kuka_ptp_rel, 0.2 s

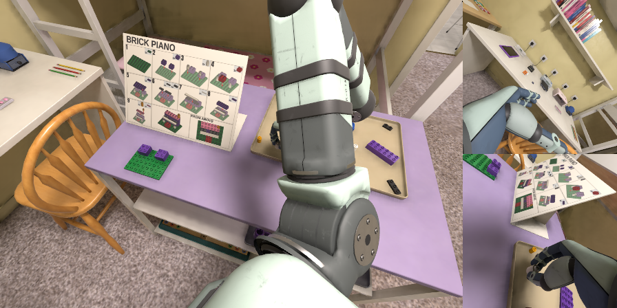R joints 139 22 -77 137 -66 14 -53, 282 -463 78, 0 0 -100, 96 -29 0, 9, tips 13 28 104, 20 49 105, 6 49 105, -9 36 47. L joints 150 38 -21 142 -67 50 17, 501 260 257, 78 -62 9, -61 -73 31, 81, tips 13 10 103, 18 -89 104, 3 -89 105, -11 -90 102. Torso joints 625. Base. Head -47 53. Camera 103 -55 589, 40 -44 -80, -74 -68 0

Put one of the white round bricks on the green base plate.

R: PTP_REL {A1 -2.20, A2 -7.95, A3 6.12, A4 3.43, A5 0.59, A6 2.81, A7 3.54}
R: GRIP(0.0)
L: PTP_REL {A1 0.12, A2 -0.09, A3 -0.08, A4 0.02, A5 0.06, A6 -0.01, A7 0.15}
